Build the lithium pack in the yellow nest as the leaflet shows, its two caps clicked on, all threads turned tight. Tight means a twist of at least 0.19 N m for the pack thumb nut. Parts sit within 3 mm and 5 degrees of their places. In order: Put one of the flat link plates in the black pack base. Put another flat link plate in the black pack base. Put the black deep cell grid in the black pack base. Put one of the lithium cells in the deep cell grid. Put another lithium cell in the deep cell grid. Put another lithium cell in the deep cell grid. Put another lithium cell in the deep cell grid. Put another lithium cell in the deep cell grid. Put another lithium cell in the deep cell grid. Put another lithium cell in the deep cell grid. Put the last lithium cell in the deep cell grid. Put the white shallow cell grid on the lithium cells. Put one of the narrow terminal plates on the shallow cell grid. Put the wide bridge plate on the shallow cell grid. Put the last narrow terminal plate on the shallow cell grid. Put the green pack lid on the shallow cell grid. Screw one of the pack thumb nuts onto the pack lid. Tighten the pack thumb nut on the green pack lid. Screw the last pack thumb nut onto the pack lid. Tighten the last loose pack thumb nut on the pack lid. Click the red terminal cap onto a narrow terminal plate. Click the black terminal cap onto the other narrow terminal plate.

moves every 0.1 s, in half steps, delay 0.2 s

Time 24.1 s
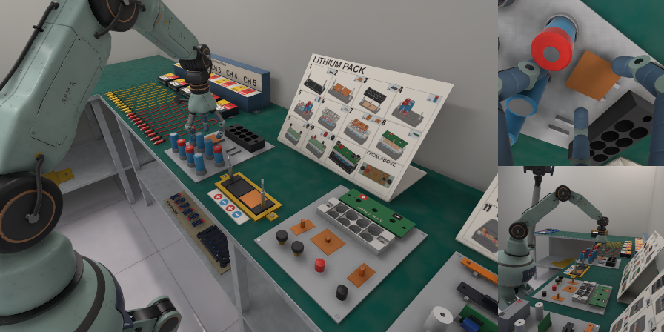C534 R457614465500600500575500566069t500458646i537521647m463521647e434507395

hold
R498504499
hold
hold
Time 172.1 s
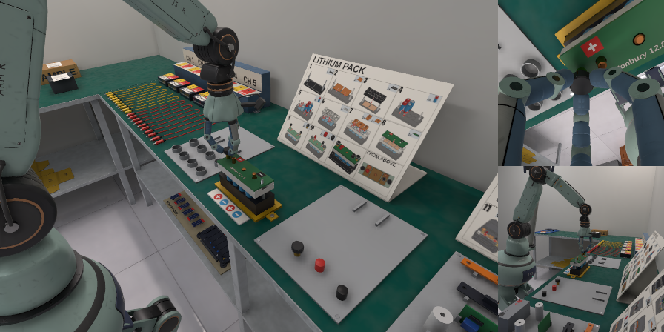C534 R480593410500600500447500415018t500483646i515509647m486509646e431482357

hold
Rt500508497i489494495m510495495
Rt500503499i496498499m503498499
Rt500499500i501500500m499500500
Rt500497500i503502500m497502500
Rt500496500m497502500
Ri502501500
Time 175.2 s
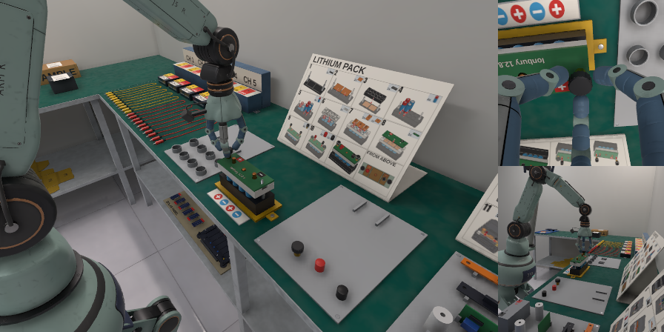C534 R480593410500600501478500598029t500477647i519511647m481511647e431482357

R500500500498388499500
R500500500500386500500
R500500500500386500500
R500500500500388500500
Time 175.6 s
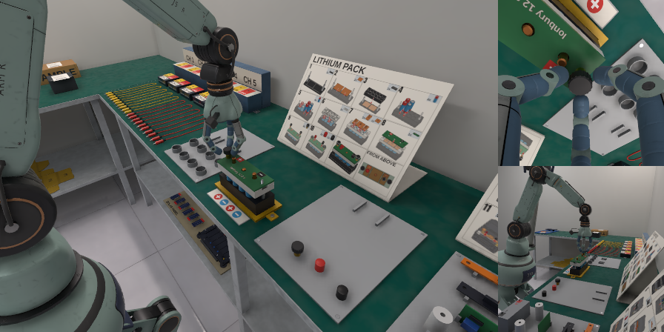C534 R480593410500600500408500538029t500477647i519511647m481511647e431482357

R500500500500386500500
R500500500500388500500
R500500500500396500500t500505500i495497500m504498500
R500500500500434500500
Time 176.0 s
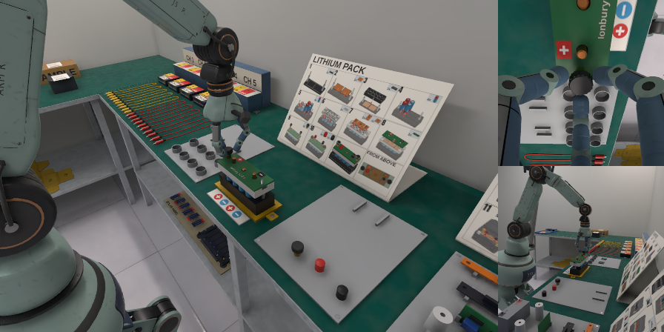C534 R480593410500600500406501465029t500477647i519511647m481511647e431482357

Rt500505500i495497500m504497500
Rt500501500i499499499m504497500
Rt500502499i497497498m502499499
Rt500506497i492494495m507497496
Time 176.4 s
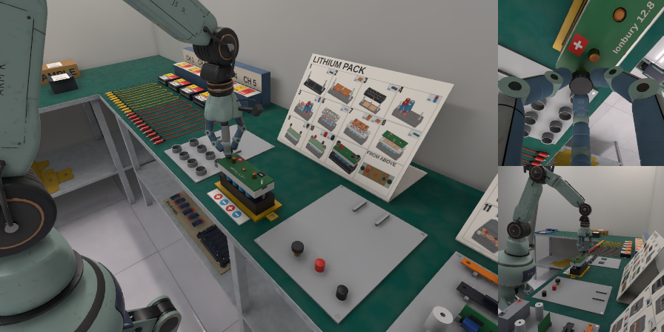C534 R480593410500600500420501440020t500481647i516510647m485509647e431482357

Rt500509496i488492494m510495494
Rm509495495
R500498500500508500500i489493495
R500498500500546500500
R500500500500588500500
R500500500500608500500
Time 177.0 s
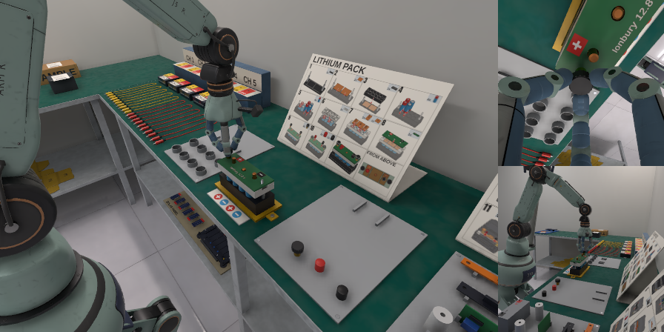C534 R480593410500600500412501452019t500482646i515509647m486509646e431482357

R500500500500614500500t500510496i487493494m510493495
R500500500500614500500t500511495i485493492m511492493
R500500500500612500500i485492492m512492493
R500500500500612500500
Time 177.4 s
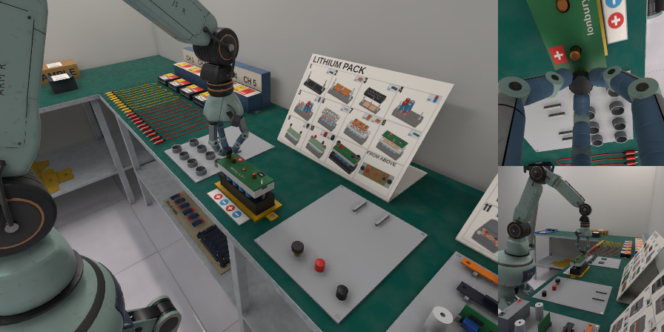C534 R480593410501600500405500533019t500482646i515508647m486509646e431482357

R500498500500614500500
R500498500500614500500i485493492
R500500500500614500500
R500500500500614500500
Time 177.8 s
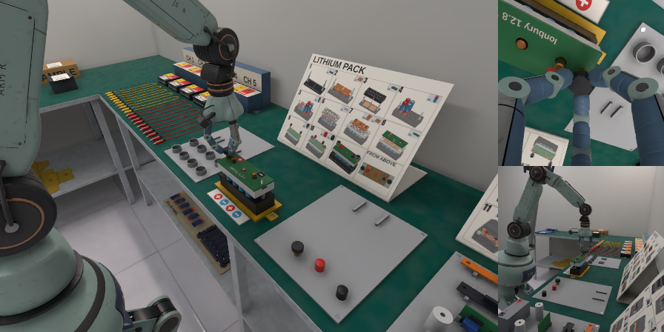C534 R480593410500600500472500596018t500482646i515509647m486509646e431482357

R498498499500610500500
R498500499501612498500
R500500500501612498500
R499498502500614500500
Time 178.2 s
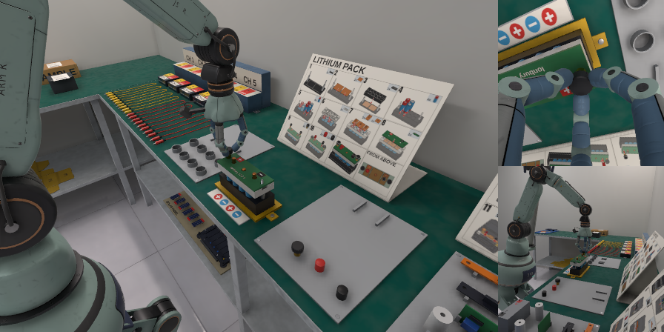C534 R480593409501600500543500590018t500483646i515509647m486509646e431482357

R499500502500614500500
R500500500500614500500
R500498500501612498500
R499500502501612498500
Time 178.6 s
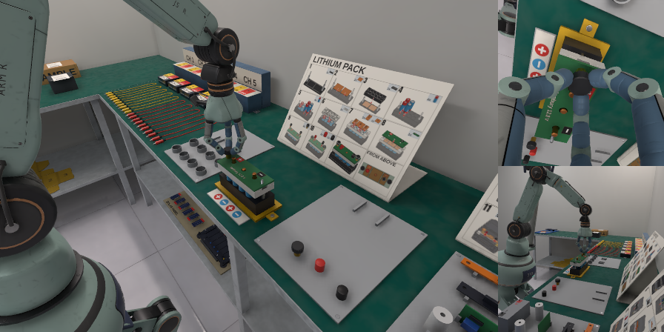C534 R480593409500600500596500527018t500483646i514509646m485509646e431482357

R499500502501614498500
R500500500502612501500i486492493m512491493
R500500500502612501500
R499500502500614500500
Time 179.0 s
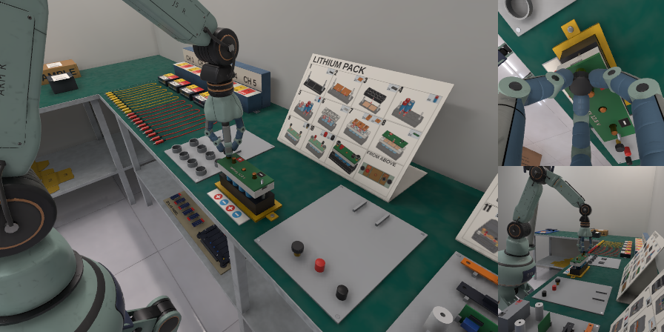C534 R480593409500600500584500446018t500483646i514509647m485509646e431482357

R499500502500612500500
R499500502500612500500
R500500500500614500500
R500500500500614500500
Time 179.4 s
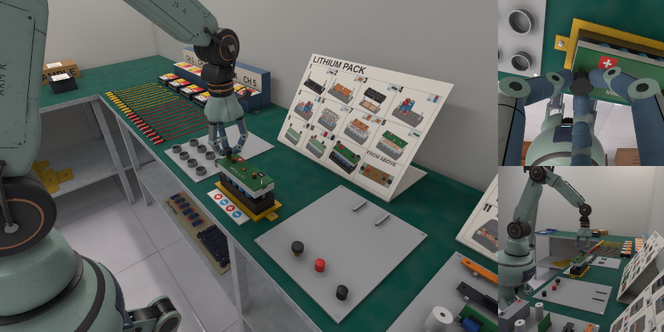C534 R480593409500600500516500401018t500483646i515509647m485509646e431482357

R500500500500606500500
R500500500500566500500
R499500502498526499500
Rt500509496i487494494m510492494
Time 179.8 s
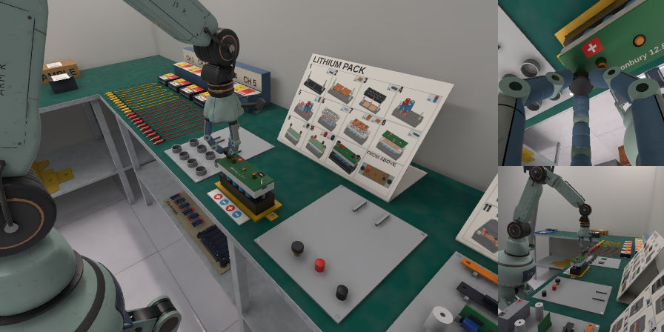C534 R480593409500600501448500415018t500483646i515509647m485509646e431482357

Rt500507497i489495495m508493496
R500500500t500506498i491496496m506494497
Rt500502499i497498499m502498499
Rt500499500i501500500m499500500
Rt500497500i503501500m498502500
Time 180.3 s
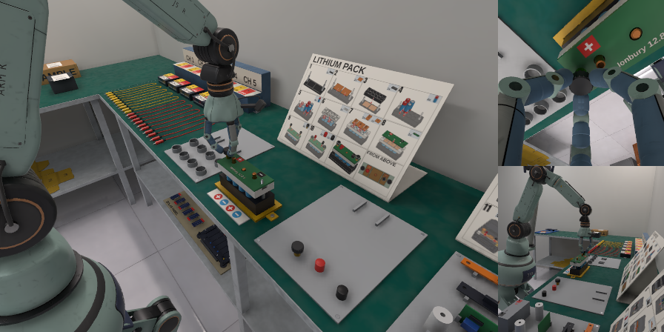C534 R480593409501600500446500416021t500481647i516510647m484509646e431482357

Rt500497500i503502500m497502500
hold
Ri502501500
Rt500499500
R500500500500492500500m499500500
R500500500500454500500
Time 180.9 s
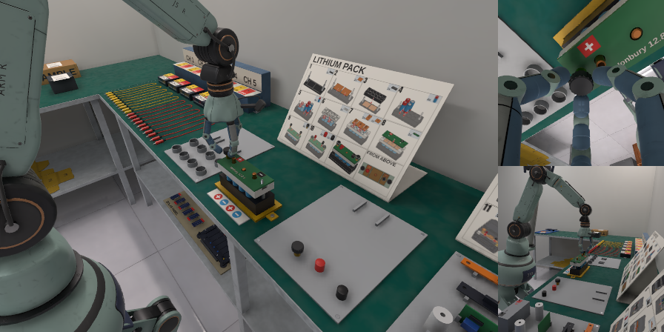C534 R480593410501600500446500416027t500479647i519511647m482511646e431482357

R500498500500412500500
R500498500500390500500
R500500500500386500500i500500499
R500500500499386502500
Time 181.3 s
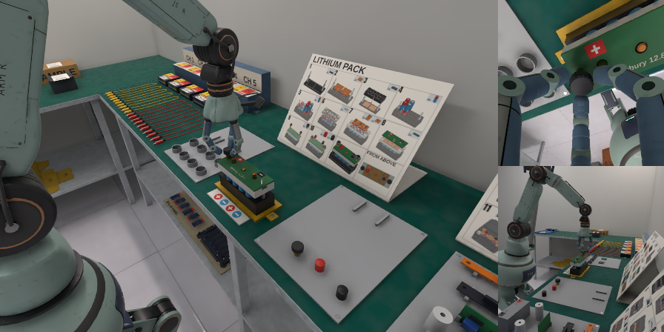C534 R480593410501600500488500401028t500478647i519511647m481511646e431482357

R500500500499386502500
R500500500500386500500
R500500500502386501500
R500500500500386500500
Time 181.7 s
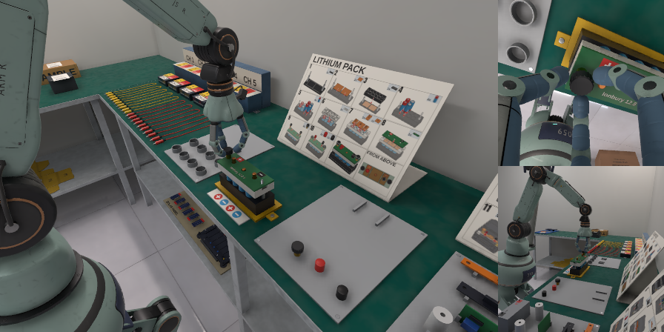C534 R480593410501600500574499433028t500478647i519511646m481511646e431482357

R500500500500388500500
R500500500499388502500
R500500500499386502500
R500500500500386500500
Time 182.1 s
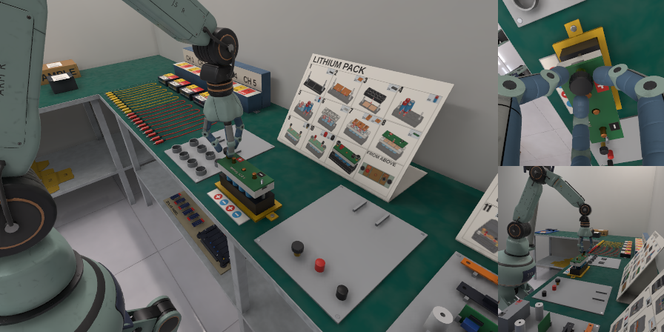C534 R480593410501600500600499500028t500478647i519511646m481511646e431482357

R500500500500386500500
R500500500500388500500
R500500500500386500500
R500500500500386500500
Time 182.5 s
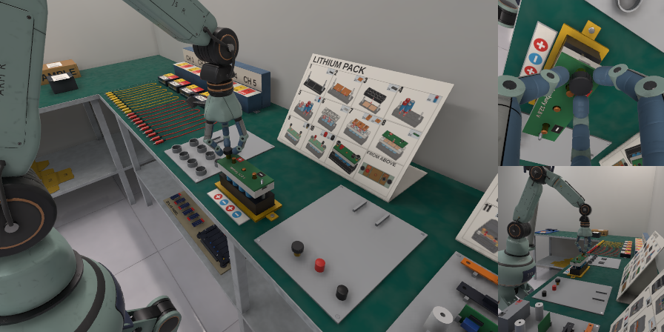C534 R480593410500600500558500581028t500478647i519511646m481511646e431482357

R500500500500388500500
R500500500500388500500
R500500500498386499500
R500500500498386499500
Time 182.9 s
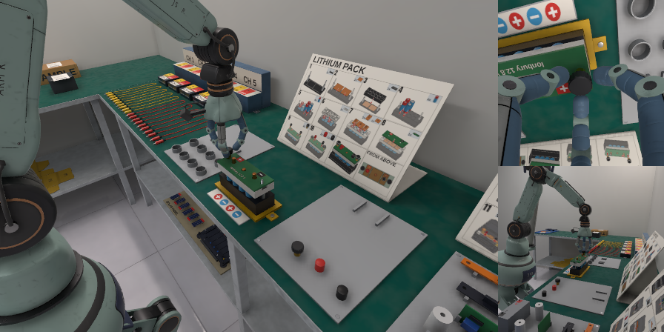C534 R480593410500600501488499599028t500478647i519511646m481511646e431482357

R500500500499388502500
R500500500499388502500
R500500500500388500500
R500500500500388500500
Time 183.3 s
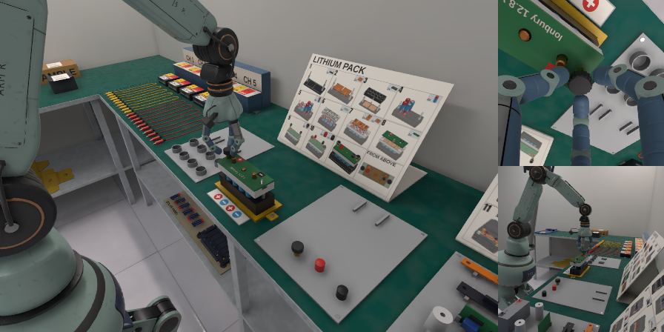C534 R480593410500600500417500556028t500478647i519511646m481511646e431482357

R500500500500388500500
R500500500500386500500
R500500500500396500500t500505500i496498500m504498500
R500500500500436500500
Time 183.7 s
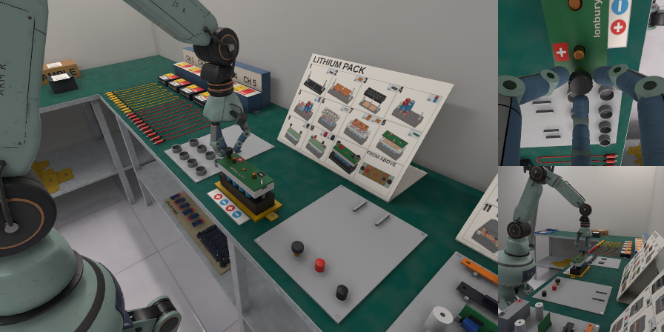C534 R480593410500600500407500464028t500478647i519511646m481511646e431482357

R500500500500478500500t500505500i496498500m504498500
Rt500500499i501500500m504497500
Rt500502499i498498499m502499499
Rt500507497i493495496m507496496
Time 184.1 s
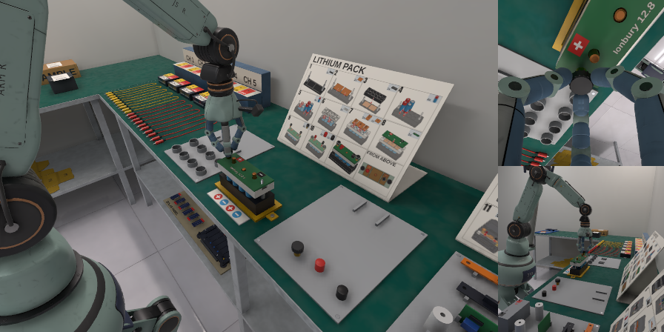C534 R480593410500600500421500439022t500481647i517510647m484509647e431482357

Rt500510497i490494495m509495495
hold
R500500500500508500500t500508497
R500500500500546500500
R500500500500588500500
R500500500500610500500
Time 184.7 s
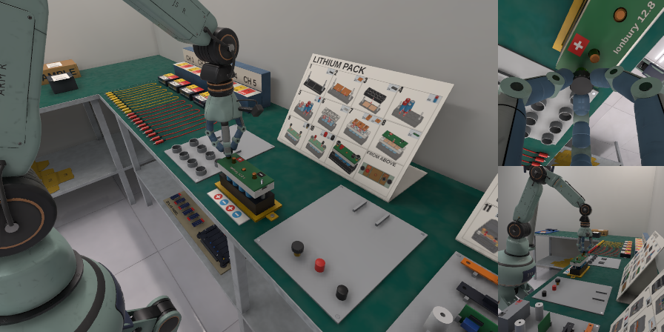C534 R480593410500600500417500444019t500483647i516510646m485509646e431482357

R500500500500612500500t500509496i489493495m510493495
R498500499500612500500t500510495i488493494m511493494
R498500499500614500500t500511495i487492493m512492493
R500500500500612500500
